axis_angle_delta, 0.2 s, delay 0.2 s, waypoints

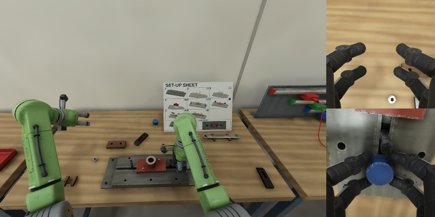R 516 -90 44, 0 0 -100, 99 15 0, 23, tips 19 -20 144, 18 19 145, -18 18 144, -18 -19 145. L 651 372 207, 71 -1 -71, 0 -100 0, 39, tips 18 28 146, 18 -28 146, -18 -28 146, -18 28 146. Base. Camera 121 -1 647, 81 -2 -58, -2 -100 0

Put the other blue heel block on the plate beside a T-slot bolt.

right position: 0.0 0.0 0.0; rotation: 0.27 -0.96 -0.12 0.2; gripper: 3.0; thumb: 0.0 -0.3 0.2; index: 0.0 0.3 0.2; middle: 0.0 0.5 0.2; ring: 0.0 -0.4 0.2
left position: 0.0 0.0 0.0; rotation: 0.51 0.61 -0.61 0.2; gripper: 4.0; thumb: 0.0 0.0 0.0; index: 0.0 0.0 0.0; middle: 0.0 0.0 0.0; ring: 0.0 0.0 0.0
base: 0.1 0.0 0.0
